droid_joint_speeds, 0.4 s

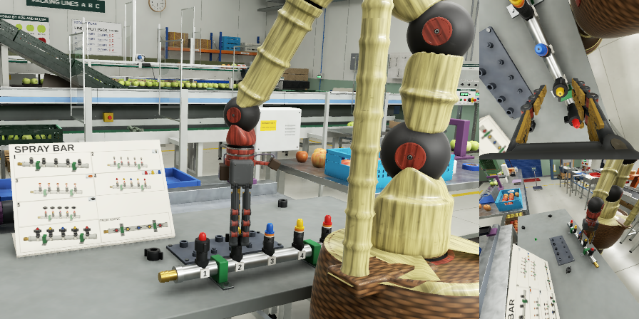R joints -33 -6 39 117 0 29 -35, 347 206 962, 0 0 -100, -93 38 0, 58. Torso joints 263. Base. Camera -601 763 1337, 85 -50 -18, -50 -87 4

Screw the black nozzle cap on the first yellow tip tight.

[0.00, -0.01, 0.00, 0.01, -0.01, -0.01, -0.11, 0.98, 0.000, 0.000, 0.000, 0.000]
